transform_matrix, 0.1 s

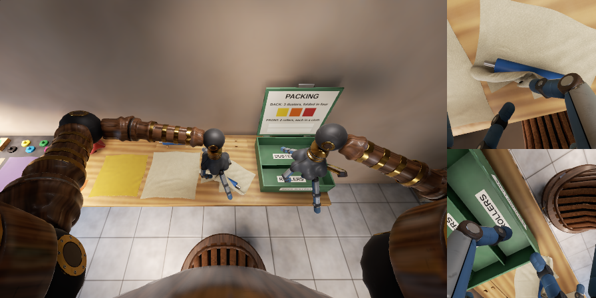R 416 -317 190, 0 0 -100, -25 97 0, 49, tips 0 -34 179, 146 0 157, 0 34 179, -143 0 160. L 486 35 88, 0 1 -100, 47 -88 0, 41, tips 0 31 179, 146 0 157, 0 -30 179, -143 0 160. Base. Head 0 56. Camera 107 -2 873, 56 0 -83, 0 -100 0
right matrix: -0.967 -0.254 -0.002 0.416 -0.254 0.967 0.000 -0.317 0.002 0.000 -1.000 0.190; gripper: 0.049; thumb: 0.000 -0.034 0.179; index: 0.146 0.000 0.157; middle: 0.000 0.034 0.179; ring: -0.143 0.000 0.160
left matrix: 0.885 0.466 0.004 0.486 0.466 -0.885 0.007 0.035 0.007 -0.004 -1.000 0.088; gripper: 0.041; thumb: 0.000 0.031 0.179; index: 0.146 0.000 0.157; middle: 0.000 -0.030 0.179; ring: -0.143 0.000 0.160
base: 0.000 0.000 0.000
head: -0.001 0.978

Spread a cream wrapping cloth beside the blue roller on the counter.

right matrix: -0.967 -0.254 -0.002 0.416 -0.254 0.967 -0.001 -0.317 0.002 -0.001 -1.000 0.190; thumb: 0.000 -0.034 0.178; index: 0.146 0.000 0.158; middle: 0.000 0.035 0.179; ring: -0.147 0.000 0.156
left matrix: 0.935 0.354 0.003 0.484 0.354 -0.935 -0.002 0.036 0.003 0.003 -1.000 0.086; gripper: 0.042; index: 0.145 0.000 0.157; middle: 0.000 -0.030 0.178; ring: -0.146 0.000 0.157
